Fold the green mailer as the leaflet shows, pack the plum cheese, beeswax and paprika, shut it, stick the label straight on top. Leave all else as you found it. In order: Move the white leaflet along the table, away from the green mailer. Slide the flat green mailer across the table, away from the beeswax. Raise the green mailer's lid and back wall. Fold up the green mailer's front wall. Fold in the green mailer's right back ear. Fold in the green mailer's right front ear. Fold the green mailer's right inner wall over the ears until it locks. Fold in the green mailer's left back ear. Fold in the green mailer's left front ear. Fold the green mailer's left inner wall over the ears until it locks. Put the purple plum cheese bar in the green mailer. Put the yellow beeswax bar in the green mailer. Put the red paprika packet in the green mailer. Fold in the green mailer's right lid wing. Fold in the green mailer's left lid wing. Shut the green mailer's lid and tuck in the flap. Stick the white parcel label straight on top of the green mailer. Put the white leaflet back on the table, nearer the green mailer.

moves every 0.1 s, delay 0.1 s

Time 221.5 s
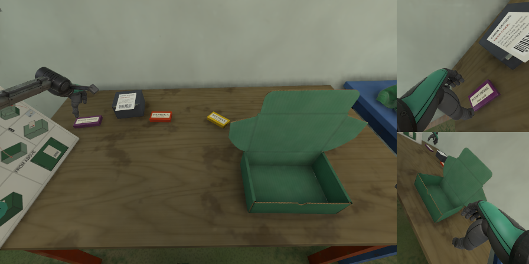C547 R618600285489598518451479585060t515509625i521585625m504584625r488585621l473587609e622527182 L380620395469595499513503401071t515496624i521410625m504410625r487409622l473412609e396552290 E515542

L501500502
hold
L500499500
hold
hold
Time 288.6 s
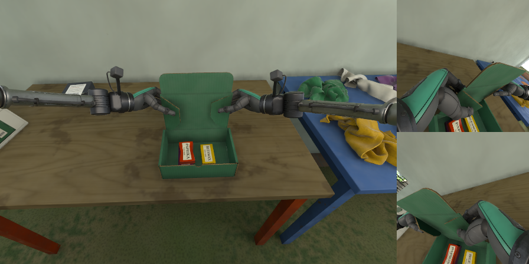C545 R524599373410541489490505599002t514533623i521550624m506550624r488555620l473552609e602544286 L484596373590542490491495401027t515491624i521451625m504447625r487451622l472449609e408533289 E500540

Lt503464491i499514493m501506496
Lt501479494
Lt501478493i497518491m500509498r500501500l500501500
L500501501t502476492i498520489m500508499
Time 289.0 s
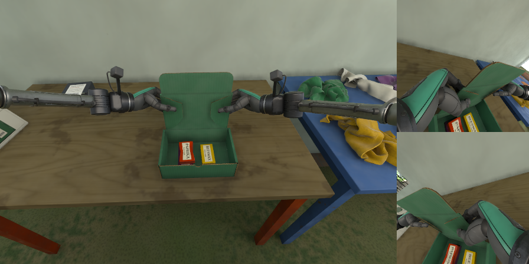C545 R524599373410541489490505599002t514533623i522550624m506550624r488555620l473552609e602544286 L484596373590542490491495401004t515473623i520455623m505453621r487452622l472450609e408533289 E500540

R499504499 L500503500t502474492m500509499
R499503500 L501504499t501480495i498514493m500505499e497505498
R500502501500500500500 L501506499500499500500t501478494e496508498
R500501501 L502507499t501474492i498515492m500506497e496507497
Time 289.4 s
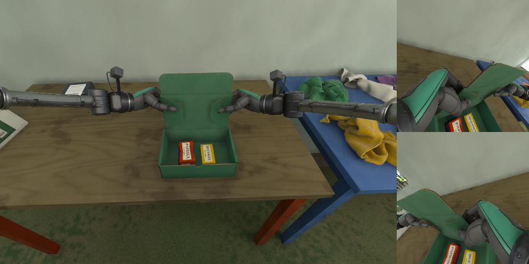C545 R524599373410542489490505599002t514532623i522549624m506550624r488555620l473552608e602544286 L484596373590542491492495400003t516474624i521457623m504456623r487453621l472451609e408534289 E500540

R500501502 L502508498t502470489i497516490m501507496e498507499
R500500502 L502509498m501508496
Rt499524490i498491496m500487492 Li497517490
hold
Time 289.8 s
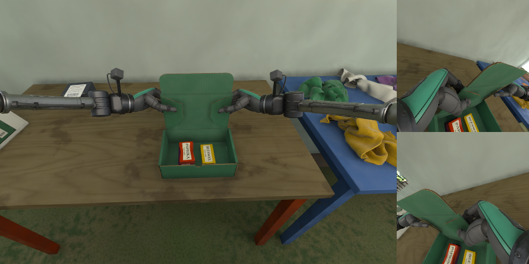C545 R524599373410542489490505599002t513532623i522549624m505550624r488555620l473552608e602544286 L484596373591541491493496400003t517474624i521456623m505455624r487453621l472451609e407536288 E500540

Rt498516494i498495498m500490494
Rt499519493i499493497 Lt500471490m502510494
Rt500513496i499495498m501493496
R501500501501499500500t500504499i500499499m501498499
R501499500502499500500t501500500i500501500m500501500r500501500l500501500
R502498499503499500500t500499500i501502500m500501500r500502500l500502500 Lt500471490i497516491
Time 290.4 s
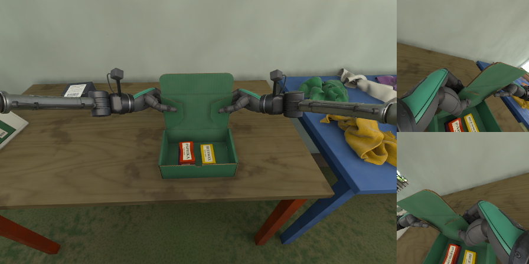C545 R524599373410542489490504599004t513531623i521550624m503550624r488555620l473552608e602544286 L484596373591541491492496400003t516474624i521456623m504456624r487453621l472451609e407536288 E500540

R504496498503500500500t500499500i501502500m500502500r500503500l500503500
R507495496502501500500t500498500i500502500m500502500r500503500l500503500 Lm502511493
R513495496502503499500t501495500i500510500m500507499r500507501l500507500
R525494497501506499500t502489500i500518500m500514499r500510501l499514501
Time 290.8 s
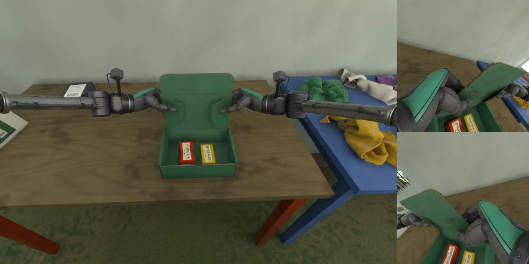C545 R525597372410542491490500599012t512528624i522555625m503555625r488557620l473555608e605544284 L484596373591541491492496400003t516474624i521456623m504456623r487453621l472451609e407536288 E500540

R537492499500509499500t503483500i500523499m501524499r500515501l498520501
R541490504499511498500t502482500i499520500m502520500r500518501l499517501
R540488510498514496500i499514501m501516501r500514501l499518500
R537483517496519495500t500496501r500511500l501512500 Lt499471490m501511493
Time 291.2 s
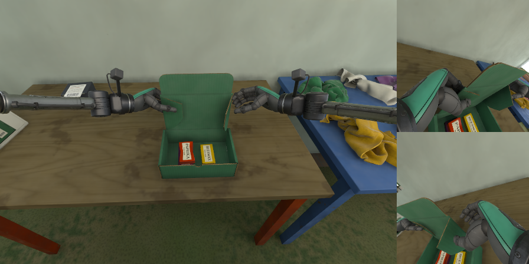C545 R538594372410544502502499600051t515511624i522578625m503577624r488574621l472574610e613541277 L484596373591541491492496400003t516474624i521456623m504456623r487453621l472451609e407536288 E500540

R533478522495522494500t500502501l501508499
R526474523497523493500
R518473521500520490500i500499500
R506476517505512488500e492476502 Li498515492m501512492
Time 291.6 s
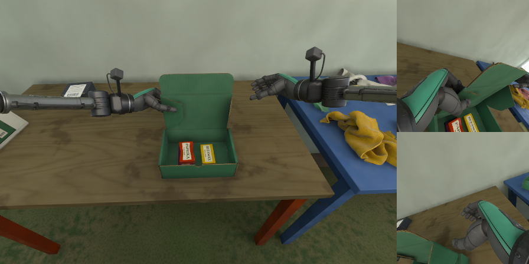C545 R553585380419552526532503595061t515508625i521585626m504584625r488584621l472587609e615528274 L484596373591541491492496400003t516474624i521456623m505456623r487453621l472451609e407536288 E500540

R496480514510502485500e496495503
R490486513513493482500e498506504
R488486514516488481500e496509508
R488489514516486481500e495509509
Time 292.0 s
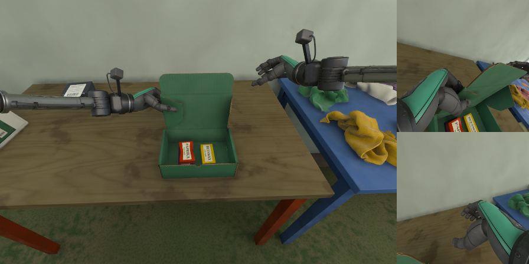C545 R553576386433563538537483592060t515509625i521584626m504585625r488585621l472587609e612522275 L484596373591541491492496400003t516474624i520457623m504456623r487453621l472451609e407536288 E500540

R487489512515485481500 Lt498471490m501513491
R487490512515484481500
R487491512515484481500
R486492512515485481500
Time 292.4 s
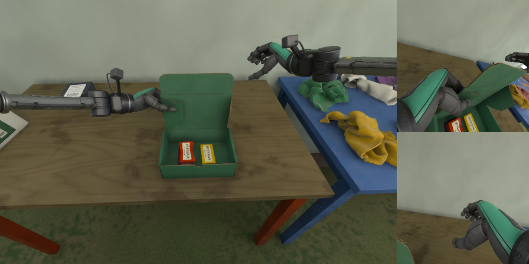C545 R549572392444572540507456589060t515509625i521584626m504585625r488585621l472587609e610525278 L484596373591541491492496400003t516474624i520457623m505456623r487453621l472451609e407536288 E500540

R485491512515485481500
R483492512514484481500
R482493513513485482500
R479494513512488485500
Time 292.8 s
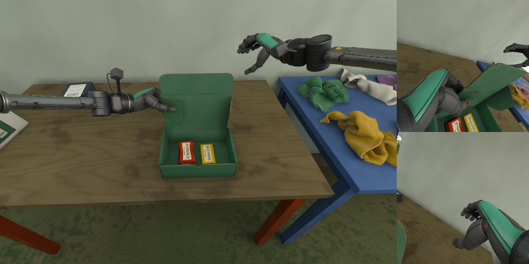C545 R543568396456578545472441576060t515509625i521584626m504585625r488585621l472587609e605528283 L484596373591541491492496400003t516474624i520457623m505456623r487453621l472451609e407536288 E500540

R474496511509492488500 Lt497472490i498514493m501514490
R468499508506498492500
R461500505503502496500
R455501500501506498500 Li498512494
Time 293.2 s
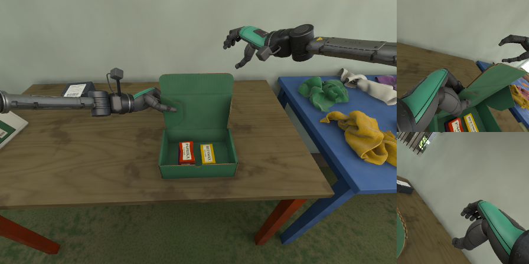C545 R532566401465579550452439563060t515509625i521584626m504585625r488585621l472587609e597529289 L484596373591541491492495400003t516475624i521457623m505456623r487453621l472451609e407536288 E500540

R449500495500509500500
R446500490499514503500
R454501488498515504500
R475502492499510502500
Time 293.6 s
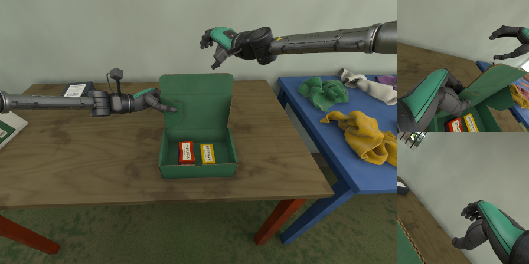C545 R511566399471579555461438568060t515509625i521584626m504585625r488585621l472587609e583518293 L484596373591541491492495400003t515475624i521457623m505457623r487453621l472451609e407536288 E500540

Lt497471490m502514490
hold
Lm502515489
hold
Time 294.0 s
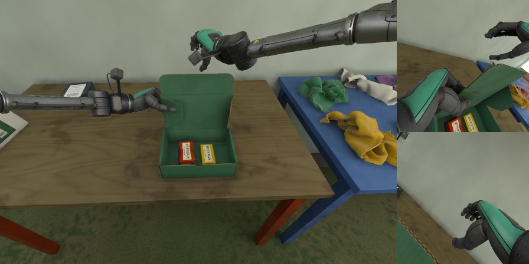C545 R505566397475578557468438572060t515509625i521584626m504585625r488585621l473587609e577514294 L484596373591541491492495400003t515475624i521457623m504456623r487453621l472451609e407536288 E500540

R499501501
R492499489501500501500e507503499
R483498472504500502500
R482497465505500502500
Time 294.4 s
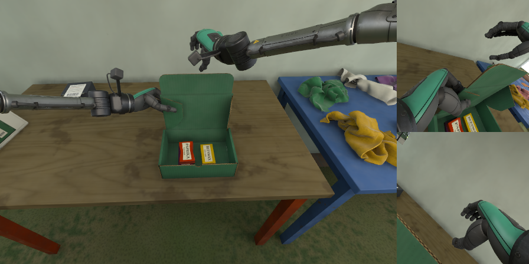C545 R504566395474578557469437571060t515509625i521584626m504585625r488585621l473587609e579514293 L484596373591541491492495400003t515475624i521457623m504457623r487453621l472451609e407536288 E500540

R486495468
R493496475501500500500
R498497480 Li498511494m502515488
R501498482e508493494
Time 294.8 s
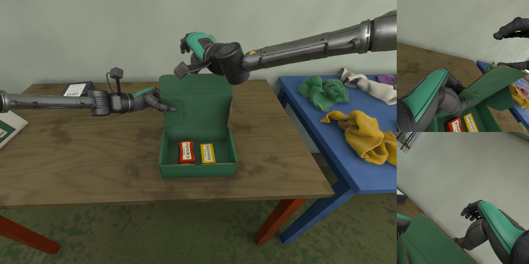C545 R498563382473574561470433568060t515509625i521584626m504585625r488585621l473587609e584513291 L484596373591541491492495400003t515475624i520458623m504457623r487453621l472451609e407536288 E500540

R501501482t500499499e506494495 Li498509495
R501504483e508496495
R501506483e507498496 Lt497469489i498507496m502514489
R501508483t501494500e507500497 Li498506497
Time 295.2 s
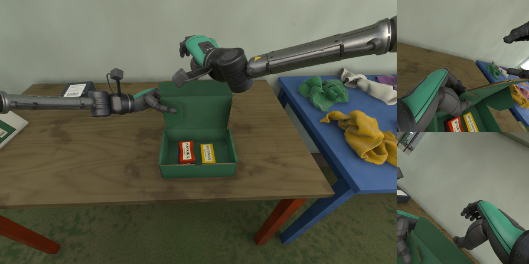C545 R498563374473574561470433568056t514513624i521584626m504585625r488585621l473587609e587511289 L484596372591541490492495400004t515477624i521459622m505457622r487453621l472451609e407536288 E500540

R501512484e506504499
R501514487500499501500t502492500e504505500 Lt498467489i498504498
R500517489t502492500e502508502
R500519492e501509503
